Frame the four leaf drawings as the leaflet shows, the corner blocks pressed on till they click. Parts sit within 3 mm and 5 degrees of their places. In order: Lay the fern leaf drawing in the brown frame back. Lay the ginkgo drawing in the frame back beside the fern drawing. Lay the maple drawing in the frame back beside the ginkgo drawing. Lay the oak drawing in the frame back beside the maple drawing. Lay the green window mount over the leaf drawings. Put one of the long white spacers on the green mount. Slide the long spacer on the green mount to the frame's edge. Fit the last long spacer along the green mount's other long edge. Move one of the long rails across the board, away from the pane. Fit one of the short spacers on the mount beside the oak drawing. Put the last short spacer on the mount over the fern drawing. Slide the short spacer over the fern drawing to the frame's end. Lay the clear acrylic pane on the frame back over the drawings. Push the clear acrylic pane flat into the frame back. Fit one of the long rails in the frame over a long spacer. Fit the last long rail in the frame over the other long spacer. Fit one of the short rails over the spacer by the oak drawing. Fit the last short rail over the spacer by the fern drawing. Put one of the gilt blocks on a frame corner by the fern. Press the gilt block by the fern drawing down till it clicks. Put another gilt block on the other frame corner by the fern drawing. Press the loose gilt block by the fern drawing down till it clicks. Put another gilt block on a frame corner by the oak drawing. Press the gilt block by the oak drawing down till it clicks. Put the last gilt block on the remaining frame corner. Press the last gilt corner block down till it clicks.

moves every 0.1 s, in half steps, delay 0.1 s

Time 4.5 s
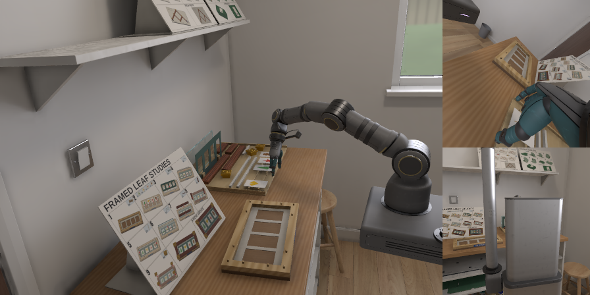C521 R541654584500600500454500411045t513500604i513579605m505537562e589588540

B525436527
B524437526
B523441524
B521446522
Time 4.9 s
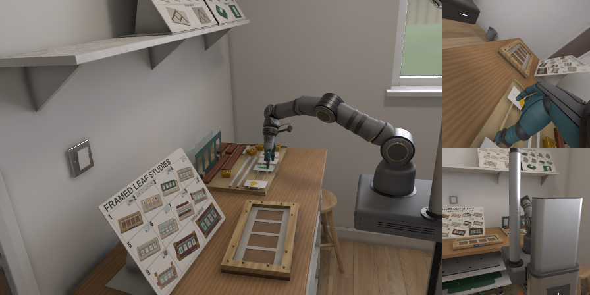C521 R538654604500600500461500408045t513500604i513579605m505537562e588588564

B518454519
B514462516
B510472511
B506483507
